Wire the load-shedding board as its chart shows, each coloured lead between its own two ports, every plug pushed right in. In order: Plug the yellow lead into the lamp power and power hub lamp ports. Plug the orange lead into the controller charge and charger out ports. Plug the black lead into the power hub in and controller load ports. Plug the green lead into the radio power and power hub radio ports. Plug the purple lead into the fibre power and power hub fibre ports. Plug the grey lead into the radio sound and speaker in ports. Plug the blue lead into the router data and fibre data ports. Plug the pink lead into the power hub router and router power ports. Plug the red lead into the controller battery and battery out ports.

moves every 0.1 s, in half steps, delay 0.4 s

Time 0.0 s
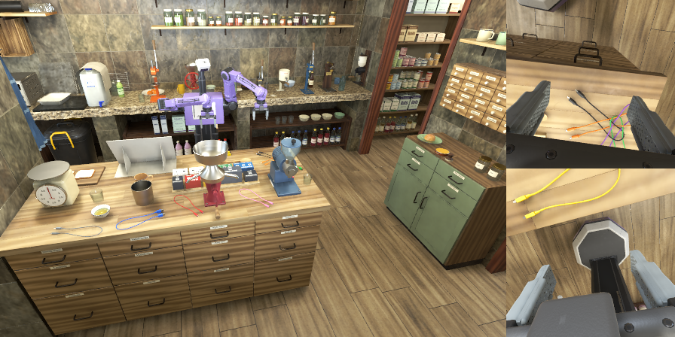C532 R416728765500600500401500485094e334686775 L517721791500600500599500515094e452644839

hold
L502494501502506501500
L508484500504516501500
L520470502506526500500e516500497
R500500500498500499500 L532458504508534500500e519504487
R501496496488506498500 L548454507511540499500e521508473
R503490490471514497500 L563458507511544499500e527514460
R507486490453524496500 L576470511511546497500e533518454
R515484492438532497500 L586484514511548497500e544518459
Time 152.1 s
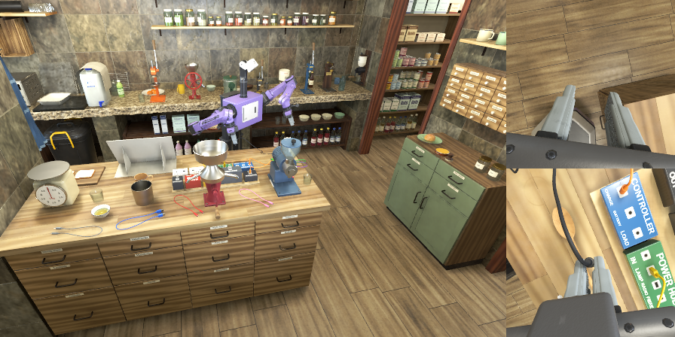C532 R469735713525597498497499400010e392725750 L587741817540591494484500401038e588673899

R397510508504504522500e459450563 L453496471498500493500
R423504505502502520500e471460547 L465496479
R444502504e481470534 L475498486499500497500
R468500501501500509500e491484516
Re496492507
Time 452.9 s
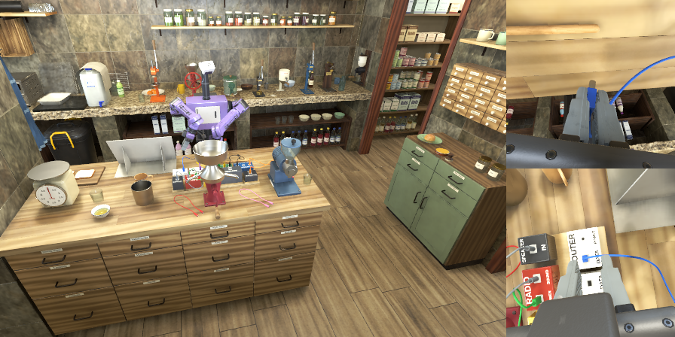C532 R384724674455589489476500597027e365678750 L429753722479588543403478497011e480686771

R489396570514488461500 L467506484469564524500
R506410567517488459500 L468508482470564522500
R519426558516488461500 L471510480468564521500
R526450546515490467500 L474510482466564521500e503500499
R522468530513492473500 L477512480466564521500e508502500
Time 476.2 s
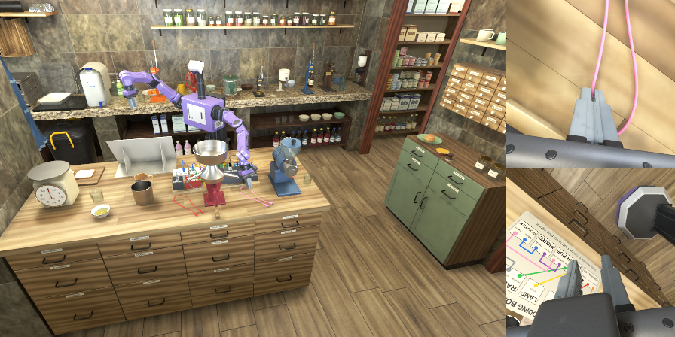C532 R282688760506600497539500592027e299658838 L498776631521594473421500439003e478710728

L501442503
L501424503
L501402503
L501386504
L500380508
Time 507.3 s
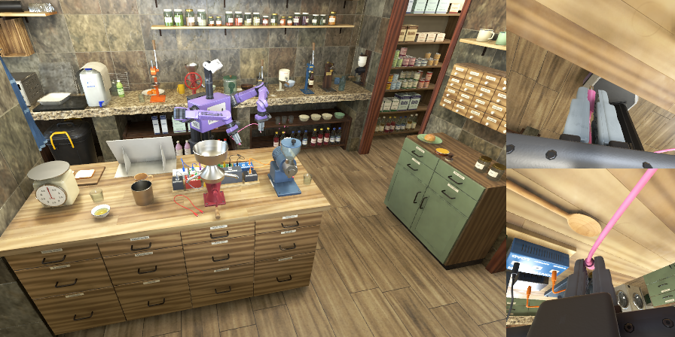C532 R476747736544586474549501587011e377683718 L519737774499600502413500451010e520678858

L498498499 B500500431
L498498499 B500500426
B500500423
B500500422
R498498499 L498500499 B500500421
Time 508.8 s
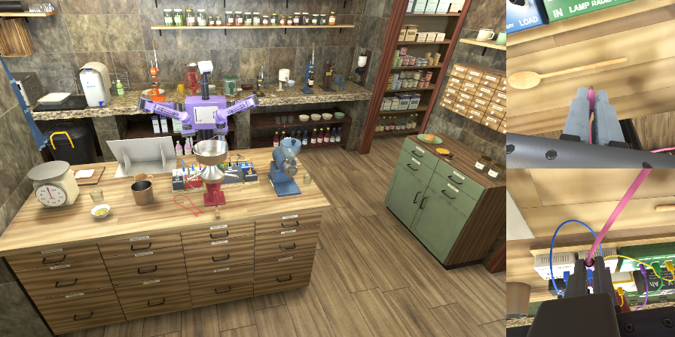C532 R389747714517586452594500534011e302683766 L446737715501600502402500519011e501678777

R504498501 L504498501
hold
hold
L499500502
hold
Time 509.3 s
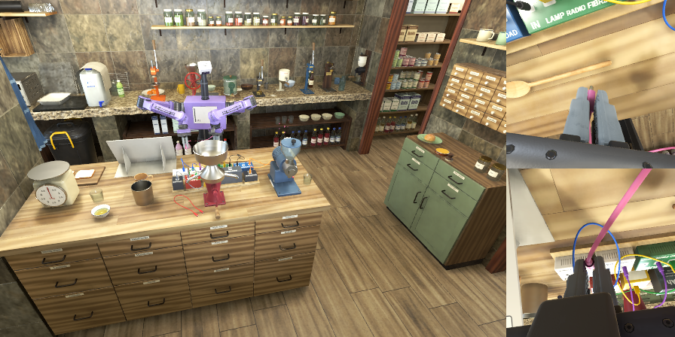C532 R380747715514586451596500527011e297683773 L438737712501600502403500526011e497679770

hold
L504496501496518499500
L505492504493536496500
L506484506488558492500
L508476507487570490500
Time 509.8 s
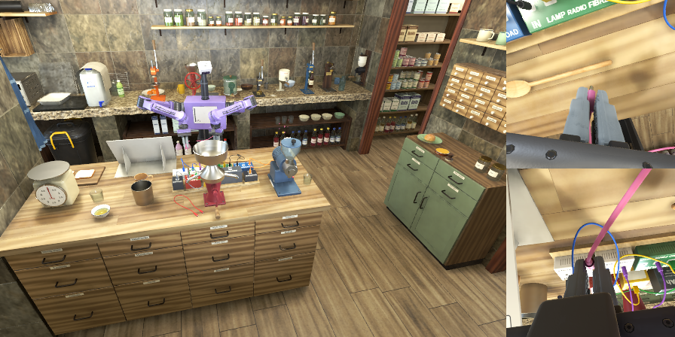C532 R381747715514586451596500527011e297683773 L438737713501600502403500526011e497678771

L510470507485580487500
L511468505488582486500
L510470503488584484500
L507474498489584482500
L502478492489582480500
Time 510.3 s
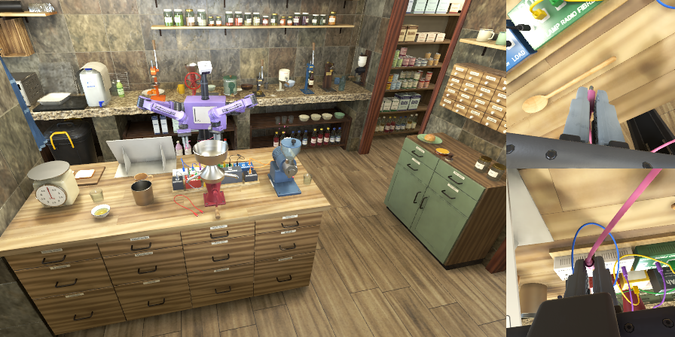C532 R381747715514586451596500527011e297683773 L439735713505600495417507555011e498676773

L498482487489582480500
L495490482490580478500
L493494477491580476500
L490498472491578474500
L487502469491576474500
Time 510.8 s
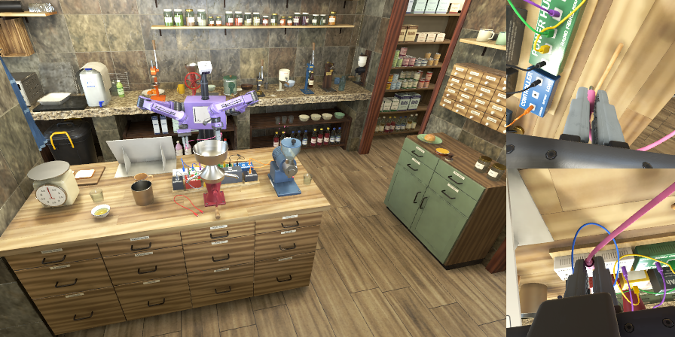C532 R381747715514586451596500527011e297683773 L441729713510598482463521590010e500672777

L485506466492574472500
L484510464494572473500
L481514461494572471500
L480518456494570471500
L475524452494570471500
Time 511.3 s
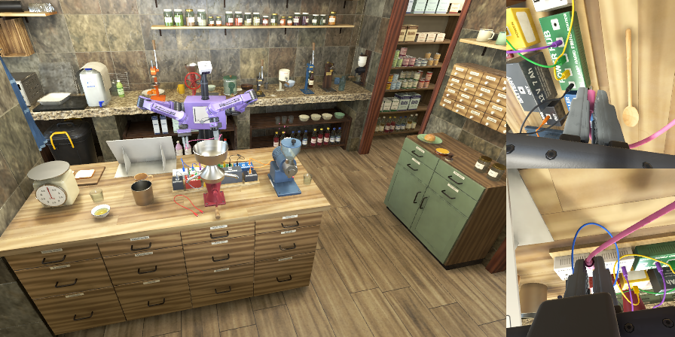C532 R381747715514586451596500527011e297683773 L439728708513594469520528594010e498670777

L474528450493570469500
L471534447493568469500
L469540444493566469500
L467548439495564469500
L465558437495560469500
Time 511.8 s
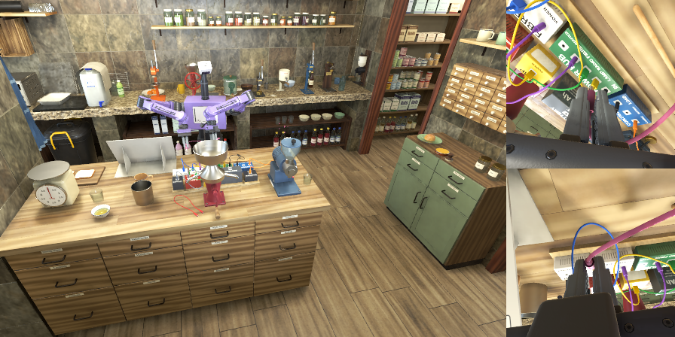C532 R381747715514586451596500527011e297683773 L435731700514590459564523573011e493670774

L466574433495548475500
L470586436497532484500
L477586447
L485576462499508497500
L493558477
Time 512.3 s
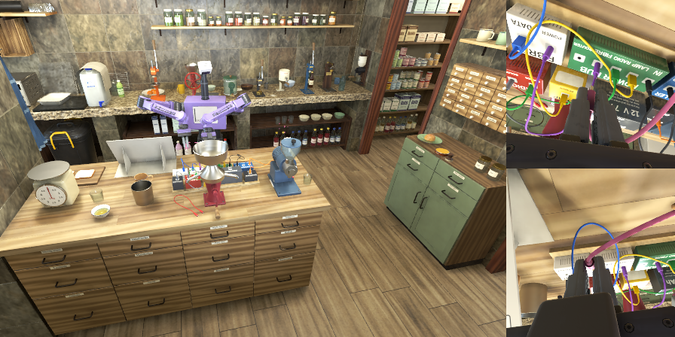C532 R381747715514586451596500527011e297683773 L429740689513586450593507535011e485674768

L497542489
hold
hold
L500504500
hold
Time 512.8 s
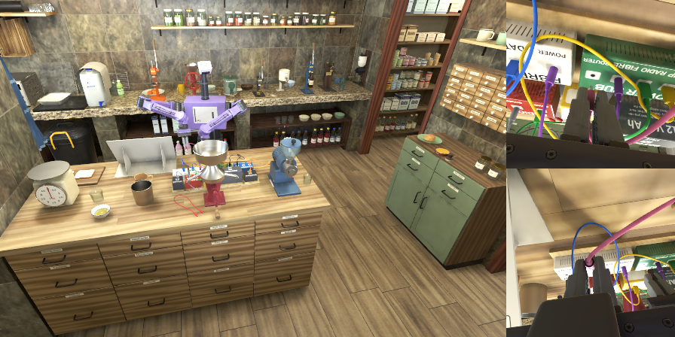C532 R381747715514586451596500527011e297683773 L424756678511584447598500521011e478684761

hold
hold
hold
hold
hold
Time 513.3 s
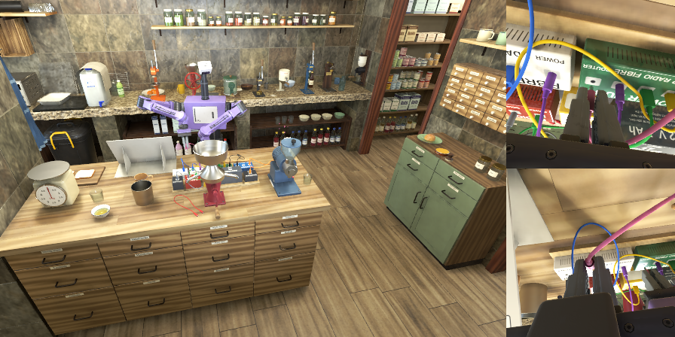C532 R381747715514586451596500527011e297683773 L424759678511584447598500521011e477686760

L501500498
L503504497
L504506495
L504508495
L503508497
L503508499
L500508500
L500510500
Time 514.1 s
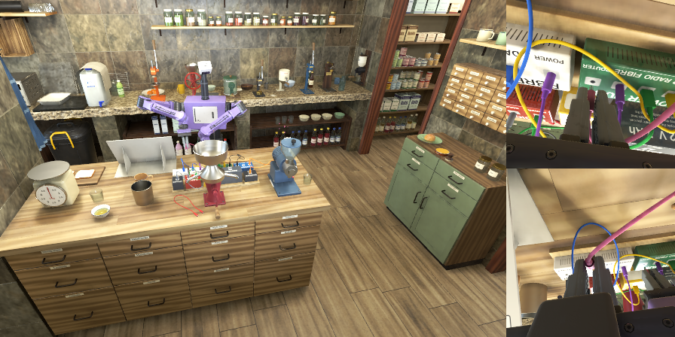C532 R381747715514586451596500527011e297683773 L424760677511584447598500521011e477686760

L500514500
L500514500
L500516500
L500518500501500498500
L500522500
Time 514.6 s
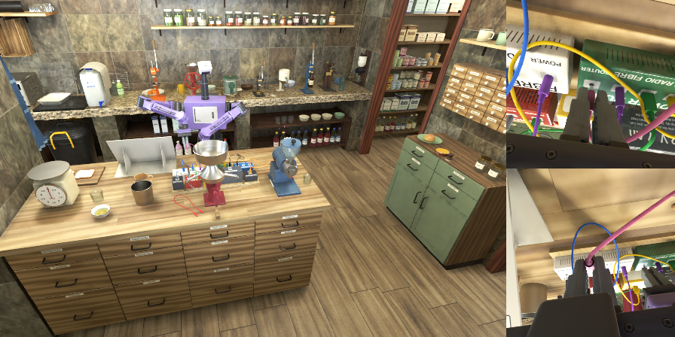C532 R381747715514586451596500527011e297683773 L425761677511584447598500521011e477687760

L500524500
L500528500
L500528500
L501502498500500500500
L501502498502500501500
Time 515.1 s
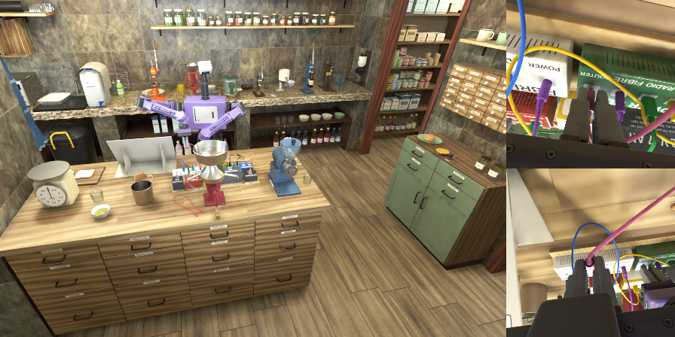C532 R381746716514586451596500527011e297683773 L425763677512583446598500521011e476688759

hold
hold
hold
hold
L501502498502500501516
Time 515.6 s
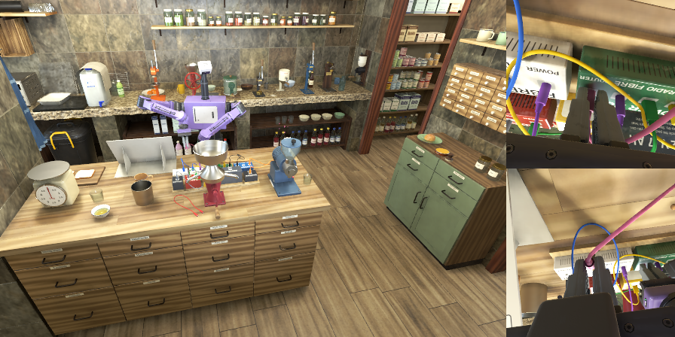C532 R381747716514586451596500527011e297683773 L425764677512583445598500521011e476688759

L500502500
hold
hold
hold
L498492506
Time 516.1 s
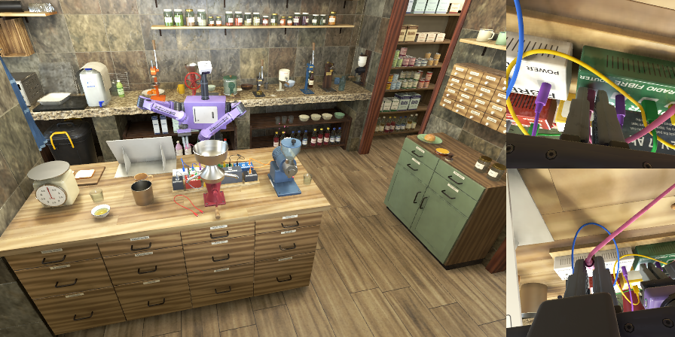C532 R381747715514586451596500527011e297683773 L425764677512583446598500521016e476688759

L498484514
L497466530
L498448547
R503494505506490502500 L508428569503498499500
R505488512513478504500 L522414584506494500500
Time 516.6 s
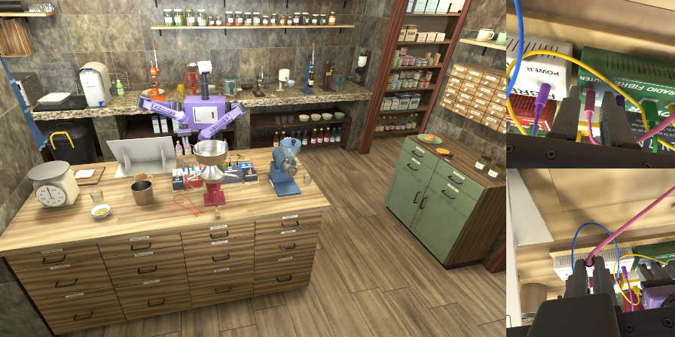C532 R381747715514586451596500527011e297683773 L425764677512584447598500521027e476688759

R510476522520462508500 L545410585514486502500
R515462534527450513500 L568414578522478505500
R519450541533442516500 L587420563529472509500
R522442544533436521500 L600426550532468510500
R523440541534434525500 L608432538534466513500
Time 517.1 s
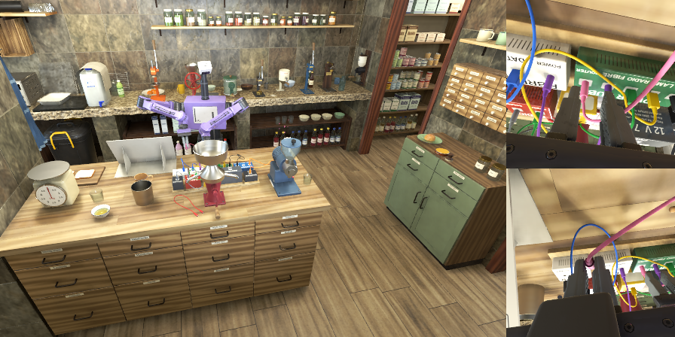C532 R381746716515588454595501532011e297683773 L425753687512584447598500522027e482679764

R523440534533430529500 L611436526533466515500
R518444522530428532500 L611440514534464517500
R515450511527426536500 L611446501534464519500
R511460493523426541500 L602456490532464518500
R505468476518426543500 L589466482529466520500
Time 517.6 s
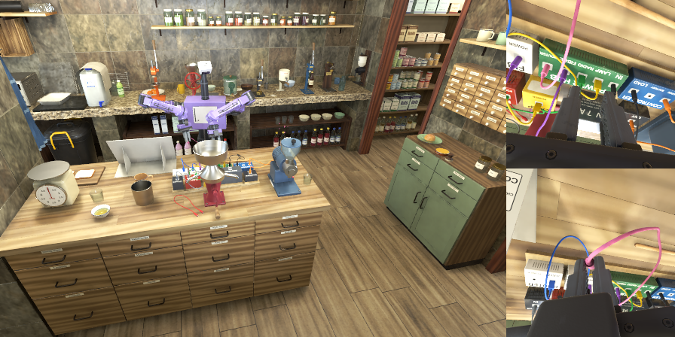C532 R384737723516597480575501566011e301678773 L442737700515593465592500539027e495671774

R501478463513426544500 L569478480526470518500
R497486449507428544500 L547486483521476515500
R492496437503430543500 L524492489512484510500
R487502427500432542500
R484510417494434540500 L503496499
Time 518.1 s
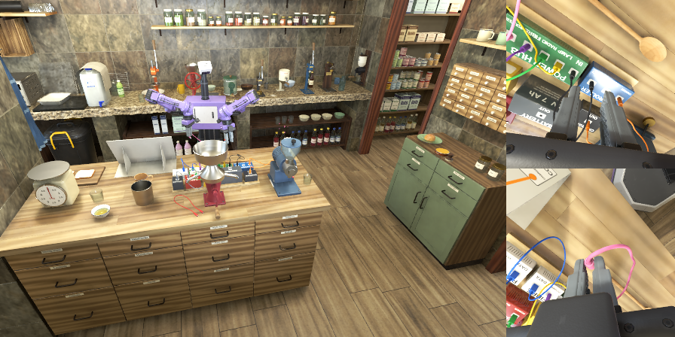C532 R387728725498600501538500593011e319668768 L461727700509599488581500559027e501671778

R480518410491436537500
R478526403489440534500
R476534396488444532500
R473542391485448529500
R473548387483452526500
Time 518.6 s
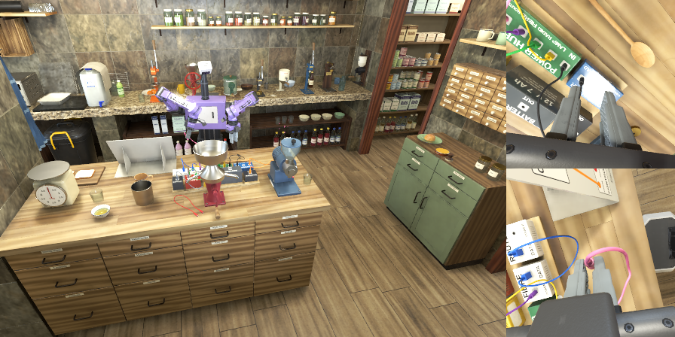C532 R386726713468595497489500599011e339664766 L469725698501600499572500569027e500673776

R471558386483454522500
R471566386483458520500
R469578390488468513500
R470590396
R472592416
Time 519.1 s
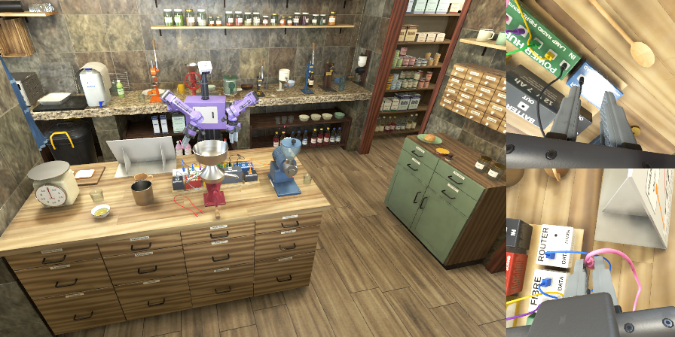C532 R381733691452583472449500586011e347670762 L469725698501600499572500569027e500673776

R479584439497496501500
R487566462
R491548481
R494532492
hold
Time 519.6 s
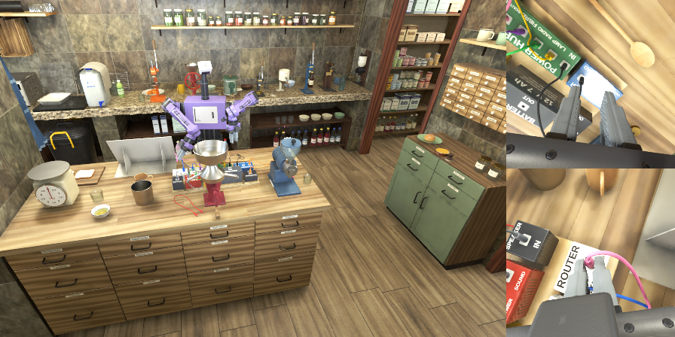C532 R375748669451576457433499574011e349683755 L469725698501600499572500569027e500673776

hold
hold
hold
hold
R500502500
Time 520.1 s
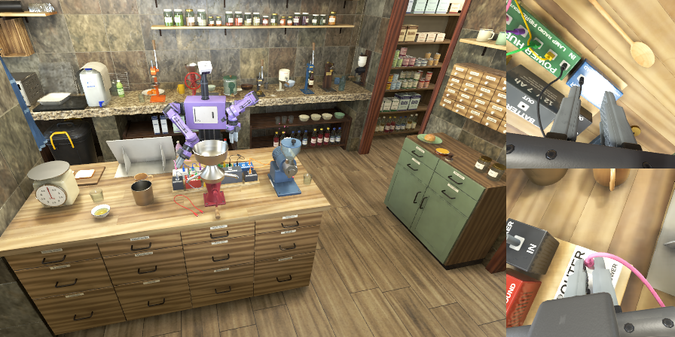C532 R373758665451575456432500574011e351691752 L469725698501600499572500569027e500673776

R500506500
R500508500
R501510503
R501512503
R499512502
R500514500
R498516499
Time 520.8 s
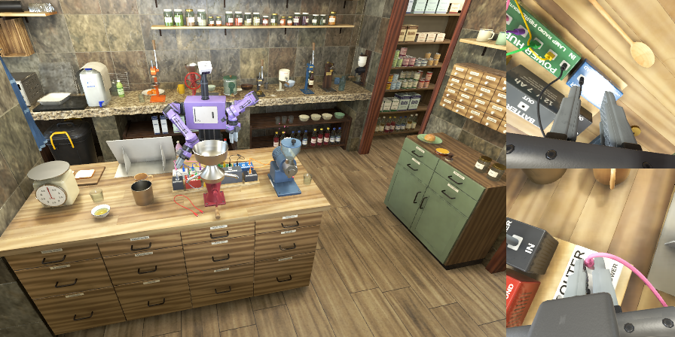C532 R373759664452576456432500574011e351691752 L469725698501600499572500569027e500673776

R501518498500500500500
R500518500
R498518499
R498522499
R499524497
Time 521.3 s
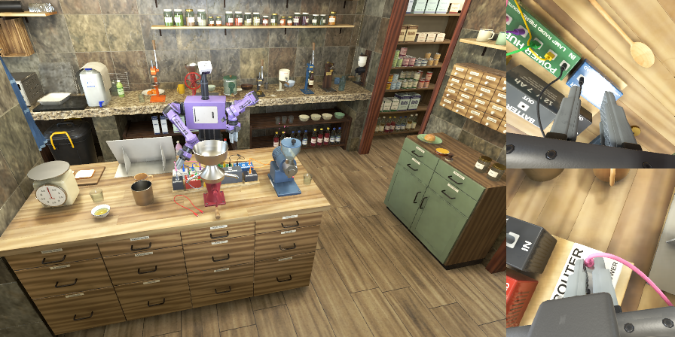C532 R373761665452576456432500574011e351692752 L469725698501600499572500569027e500673776

R501526498
R501530498
R499534497
R499502496503500499500
hold
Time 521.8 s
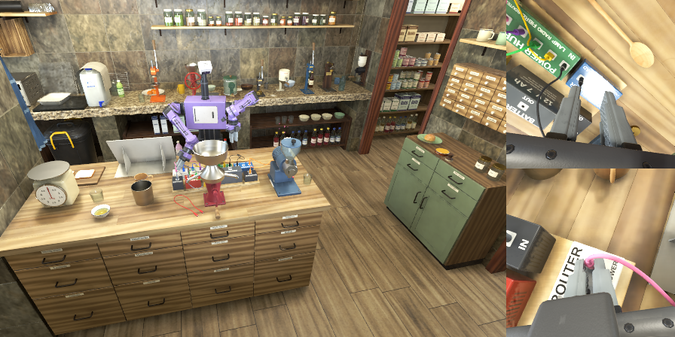C532 R373763665452575455432501574011e351693751 L469725698501600499572500569027e500673776

hold
R499496497499500502500
hold
hold
R501496498499500502516
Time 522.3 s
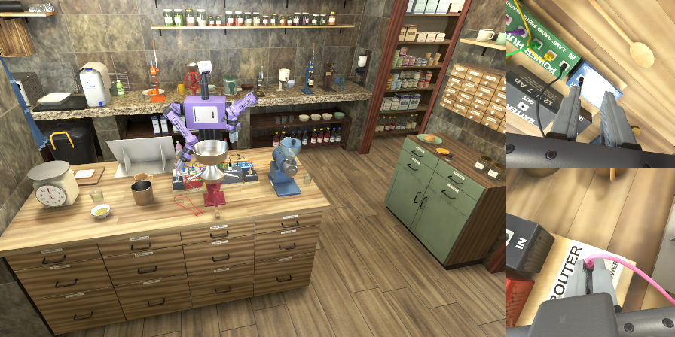C532 R373764665452575455432501574011e350694751 L469725698501600499572500569027e500673776

hold
hold
hold
R504498501 L503502499500494500511
R508488507 L506498500500478500500
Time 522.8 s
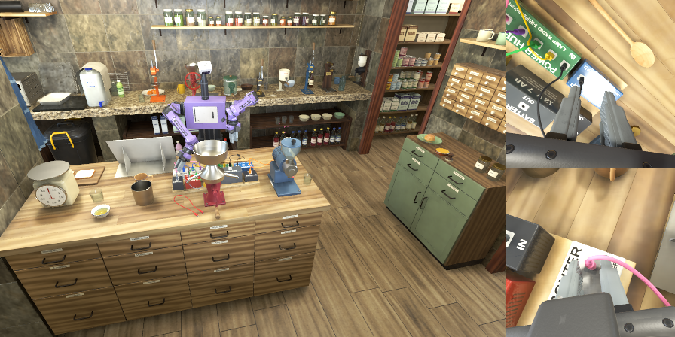C532 R373763665452576456432501574026e350693751 L469725698501600499572500569027e500673776

R513478512 L510494501500464500500
R518468516 L514492502500458500500
R521462519 L516490503499458502500
R521460519 L517490505499460502500
R523450522 L522486505499456502500
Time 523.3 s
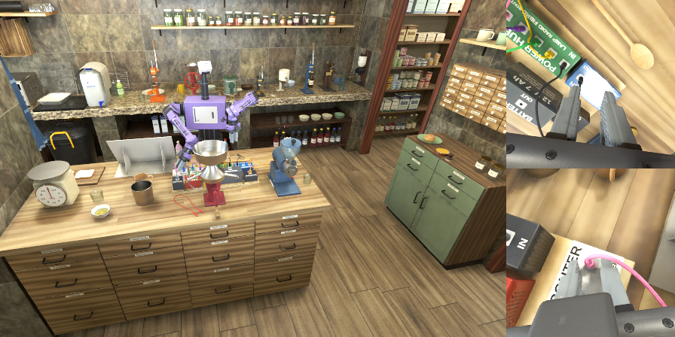C532 R373763665452576456432500574026e350693752 L470725698501600499568500574028e500673776

R526424529 L528482505502444501500
R527394534502500501500 L536476505502432501500
R519370533 L543470509501424503500
R502360528 L547466510499422502500
R482358517503500499500 L550464509499422502500
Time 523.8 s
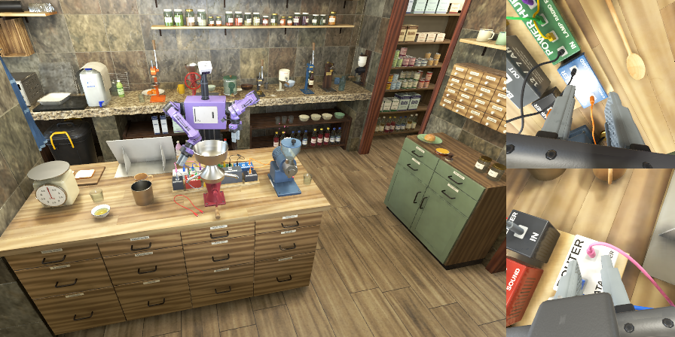C532 R377756668452576455432500574027e351688753 L473723698500600499546500589038e501672777

R462360507503502497500 L550464507500424500500
R448364498506502495500 L550462507500422500500
R437368493506500495500 L548462507500424500500
R429372493506500494500 L548462507499422502500
R423382493506500494500 L550462507497422501500
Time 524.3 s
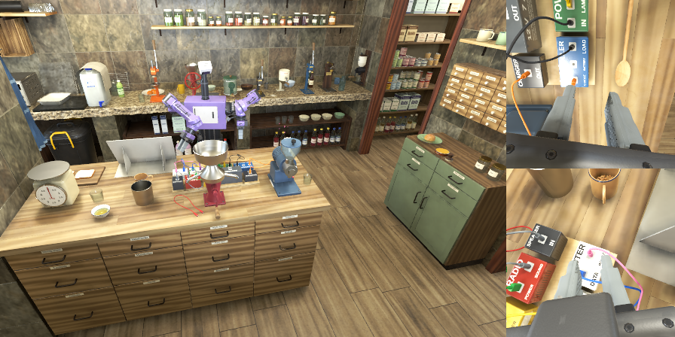C532 R379728674452576456432500573027e350674760 L482716700499600500490500600038e503671780

R418400493506500494500 L548462507497422501500
R419426491507500492500 L546464506498422499500
R425460491509500492500 L545464504500422500500
R437486493509502492500 L541466502500422500500
R462500494 L537468501498420499500
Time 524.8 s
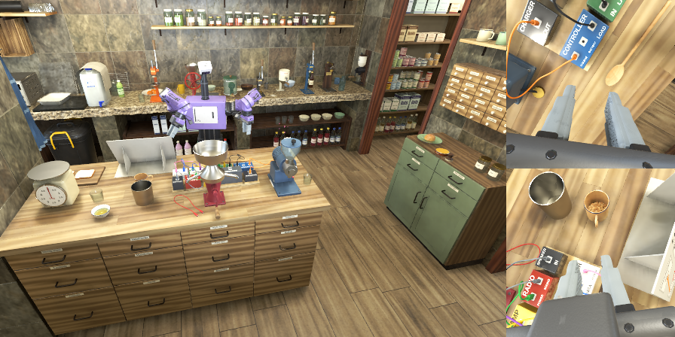C532 R365702673456580459432500574027e345666765 L493709701498600498440500580038e505669783

L535470502498422499500
L529474503498426499500
R499500502 L522480503497432501500
L514486502498440499500
L508492500498452499500
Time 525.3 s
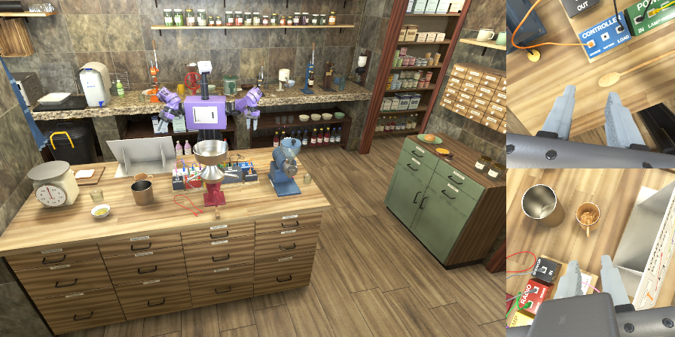C532 R353695672460584464432500574027e339665766 L501702702499600497406500535038e505668785

hold
L502498501500486500500
hold
hold
hold
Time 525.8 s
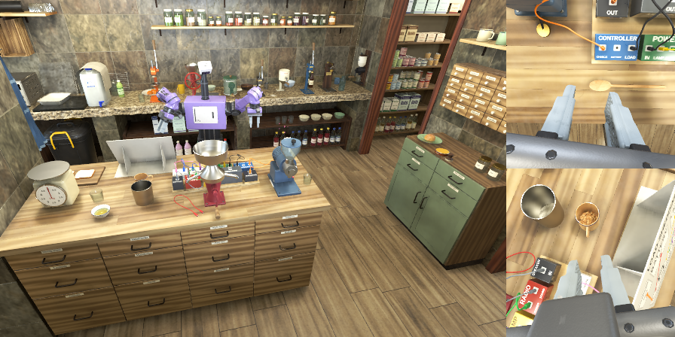C532 R352695672459584464433499574027e339665766 L505698702500600495400500492038e505667785

hold
B498500493
B494500479
R497498503 L497498501 B490500461
R492498504 L493496502 B486501446
R490498505 L489496501 B483501436
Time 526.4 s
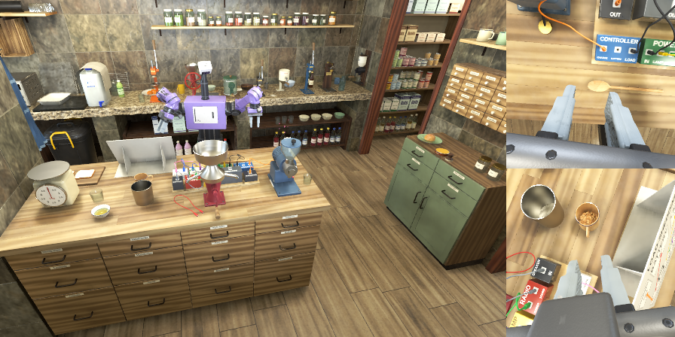C532 R352695672459584464433499574027e339665766 L505698702500600495401500488038e505667785

B482501433
R497498503 B482501435
B484501442
B487501454
R505500497 L504500499 B492500469
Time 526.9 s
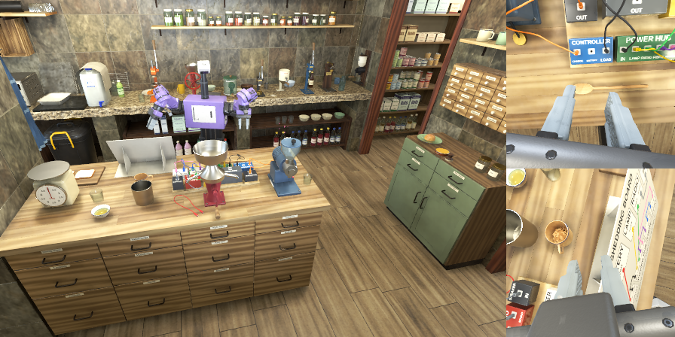C532 R327696687454584470445499583027e328665783 L483698694500600495400500504038e495667776

B496500486
R506502494 L507502498 B500500493
B503500487
B506500475
R494502500 L494500500 B508500464
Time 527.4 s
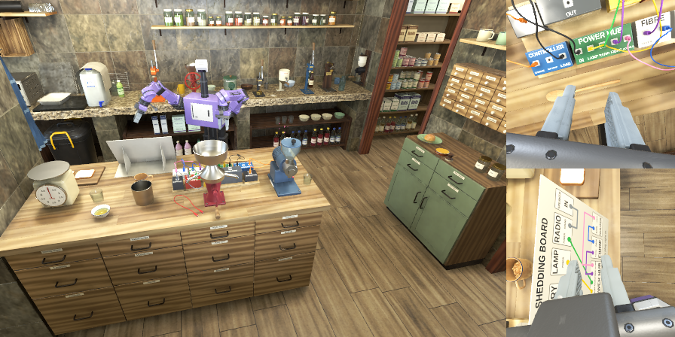C532 R298695714450584479462500592027e318665806 L452698690499600495403500523038e480667767

B510500454
R491502501 B512500445
L496500499 B514499438
R499500502 L498500499 B515499431
B516499427
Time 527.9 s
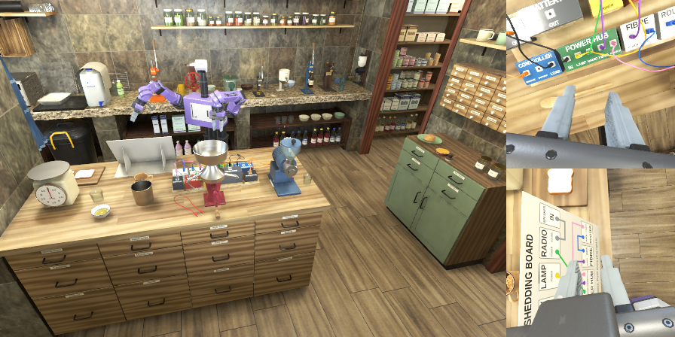C532 R289695719448584483469499595027e315665810 L441698684498600496405499530038e474667760

L495498503 B517499423
B517499421
B517499420
L499500502500502500500 B517499421
R501498503 B517499423
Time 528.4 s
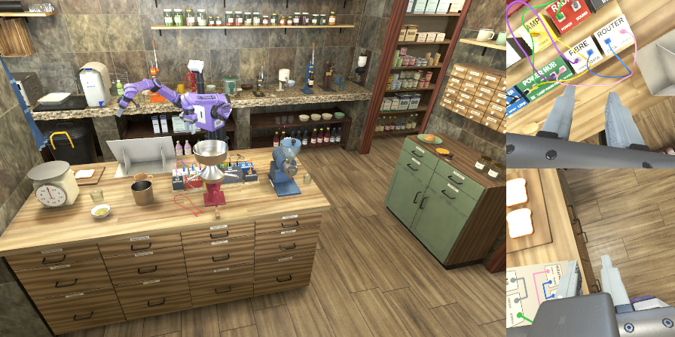C532 R260695740446584495489499599027e303665827 L401698674497600496413500549038e446667740

B516499427
L502498501 B515499432
B513499440
B511499448
R504498499 B509499458
